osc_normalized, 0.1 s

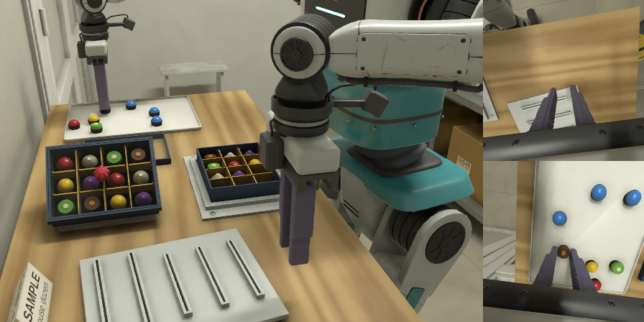R 519 -464 33, 0 0 -100, 15 99 0, 26. L 385 339 87, 0 0 -100, 16 99 0, 28. Base. Camera 647 807 475, -33 -83 -45, -93 37 0

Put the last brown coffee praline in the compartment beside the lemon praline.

[-0.012, 0.032, 0.091, 0.000, 0.000, 0.000, 0.64, 0.000, 0.000, 0.000, 0.000, 0.000, 0.000, 0.56, 0.000, 0.000, 0.000]
